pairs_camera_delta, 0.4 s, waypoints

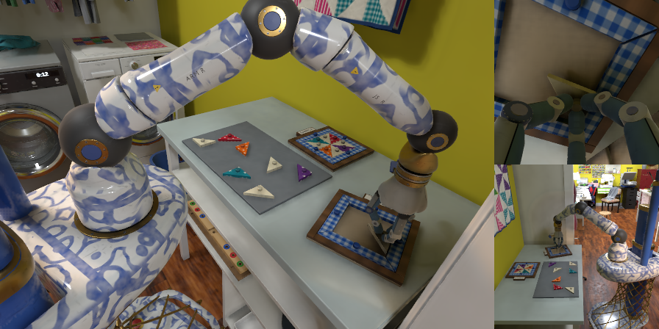R 307 149 642, -3 82 58, 74 41 -54, 9, tips 0 -13 146, 12 7 146, -10 6 146. Base. Camera 520, 4 -82 -57

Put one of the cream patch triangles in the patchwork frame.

position x=+1 y=+12 z=+4 grip=-9 thumb thumb_x=+0 thumb_y=+4 thumb_z=-2 index index_x=-6 index_y=-3 index_z=-3 middle middle_x=+6 middle_y=-3 middle_z=-3
